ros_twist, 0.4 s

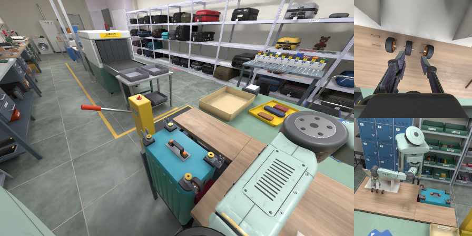R 434 -481 108, -1 2 -100, 21 98 2, 38. Base. Head 26 37. Camera 234 38 502, 72 35 -60, 44 -90 0

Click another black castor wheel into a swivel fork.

twist: {linear: {x: -0.065, y: -0.141, z: -0.048}, angular: {x: 0.00, y: 0.00, z: -0.34}}
gripper: {position: 0.038}
cmd_vel: {linear: {x: 0.000, y: 0.000}, angular: {z: 0.000}}
head: {pan: 0.00, tilt: 0.00}
